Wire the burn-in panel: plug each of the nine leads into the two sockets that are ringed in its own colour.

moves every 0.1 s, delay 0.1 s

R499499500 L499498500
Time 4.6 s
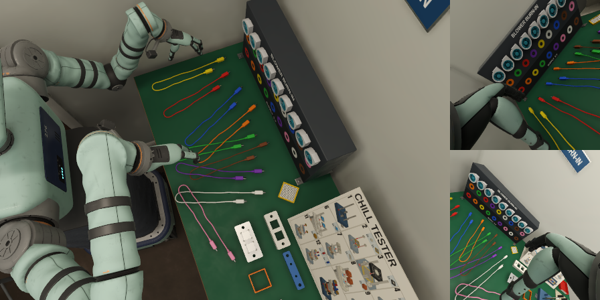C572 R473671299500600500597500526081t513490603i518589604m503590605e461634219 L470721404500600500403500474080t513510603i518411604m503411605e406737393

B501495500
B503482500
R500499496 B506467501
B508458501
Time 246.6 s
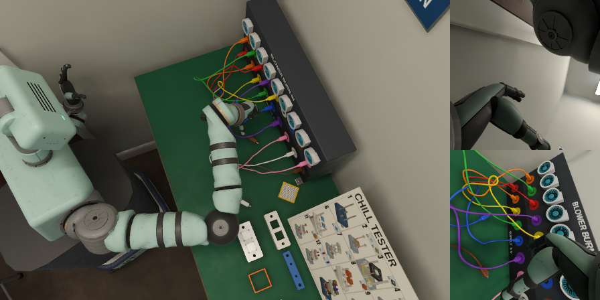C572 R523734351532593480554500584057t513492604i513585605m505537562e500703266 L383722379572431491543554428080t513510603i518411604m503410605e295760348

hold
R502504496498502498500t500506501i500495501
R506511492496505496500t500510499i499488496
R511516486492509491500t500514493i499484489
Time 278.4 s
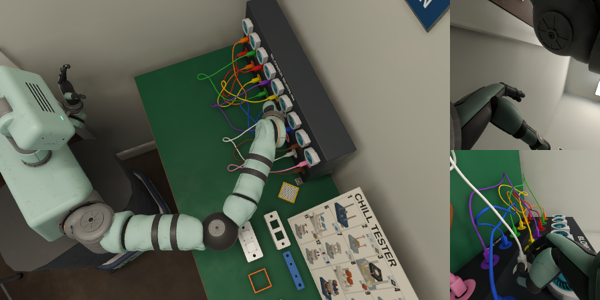C572 R546734359557578524462500592003t517528590i516549592m505537553e499695263 L383722378571431490543554428080t513510603i518411604m503410605e295760348

R510500501
hold
hold
hold
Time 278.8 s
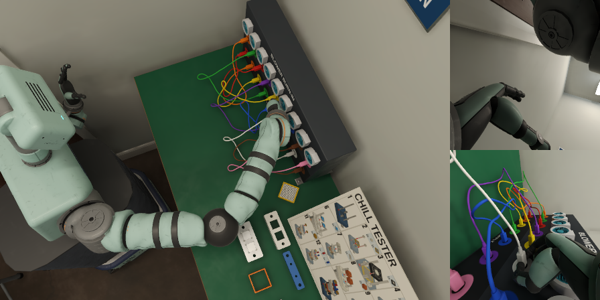C572 R549734360557579524462500592003t518528590i516549592m505537553e499696265 L383722379572431491543554428080t513510603i518411604m503410605e295761348

hold
R501499499t500517490i503483489
R500498500t500506497i501494497
Rt500499500i500501500
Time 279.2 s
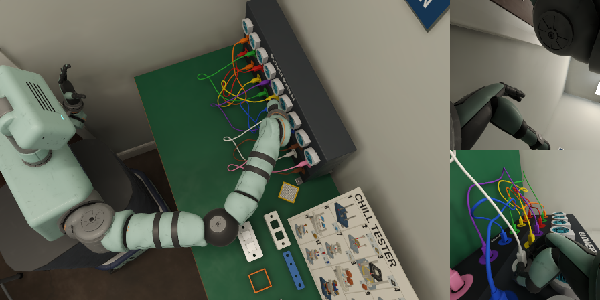C572 R549734360557578524462500592003t517528590i516549592m505537553e499696265 L383722379572431491543554428080t513510603i518411604m503410605e295760348

hold
R499498499t500498500i500502500
R497499499t500497500i500503500
R491499496t499493501i499507500m500500501
R485500493t497503500i500497499m500499509
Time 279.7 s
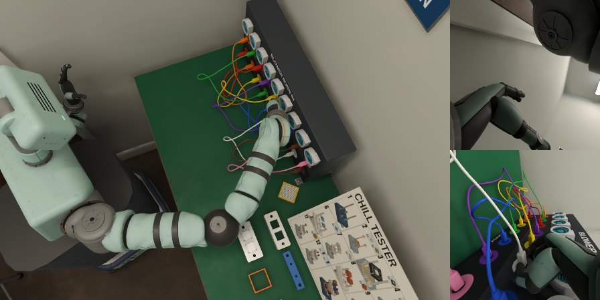C572 R549734360557578523462500593006t518526590i516551592m505537553e499696265 L384722379572431491543554428080t513510603i518411604m503410605e295760348

R484502493i500495500
R488504495t498505500i500495500
R493504498t499503500i499500500
R498502499t500502500
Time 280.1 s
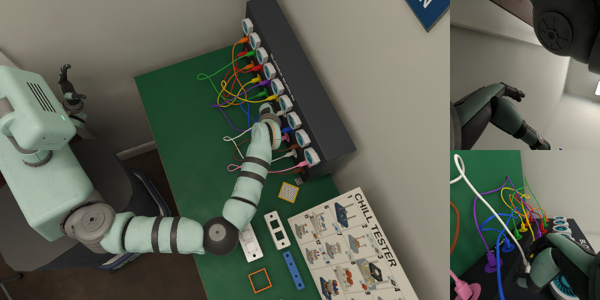C572 R543736357558578524462500593003t515528591i515549592m505536562e499695260 L383722378572431490543554428080t513510603i518411604m503410605e295760348

hold
R499499500t500503500i500501500
Rt500504500
hold
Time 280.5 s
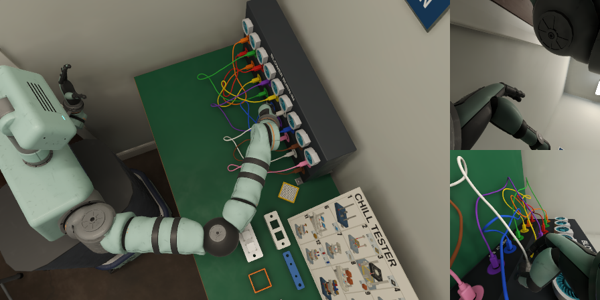C572 R543737357557578524462500592002t515530591i515551592m505536562e499695260 L384722379572431490543554428080t513510603i518411604m503410605e295760348

Rt500504500
Rt500503500
R501498500t500504500
R502498501t500502498i501495498
